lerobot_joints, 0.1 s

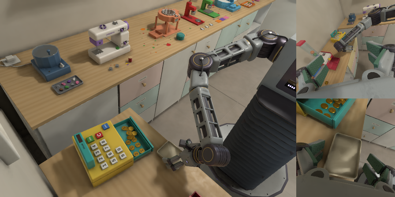R joints 77 28 -93 78 -124 108 138, 635 -248 25, 1 -61 -79, -100 -2 0, 112. L joints 42 47 -14 136 -93 74 2, 457 82 383, 39 -79 -47, -90 -44 -1, 112. Torso joints 189. Camera 1072 -66 818, -53 -45 -72, -71 70 8
{"right_j1.pos": 77.5, "right_j2.pos": 27.9, "right_j3.pos": -93.1, "right_j4.pos": 77.9, "right_j5.pos": -123.8, "right_j6.pos": 108.0, "right_j7.pos": 138.4, "right_grip.pos": 100, "left_j1.pos": 42.2, "left_j2.pos": 46.8, "left_j3.pos": -14.3, "left_j4.pos": 135.7, "left_j5.pos": -92.9, "left_j6.pos": 74.2, "left_j7.pos": 2.4, "left_grip.pos": 100, "t1.pos": 189.3}

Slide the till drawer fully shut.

{"right_j1.pos": 78.1, "right_j2.pos": 27.8, "right_j3.pos": -92.8, "right_j4.pos": 78.6, "right_j5.pos": -123.4, "right_j6.pos": 108.9, "right_j7.pos": 138.3, "right_grip.pos": 100, "left_j1.pos": 42.2, "left_j2.pos": 46.8, "left_j3.pos": -14.3, "left_j4.pos": 135.7, "left_j5.pos": -92.9, "left_j6.pos": 74.2, "left_j7.pos": 2.4, "left_grip.pos": 100, "t1.pos": 189.3}
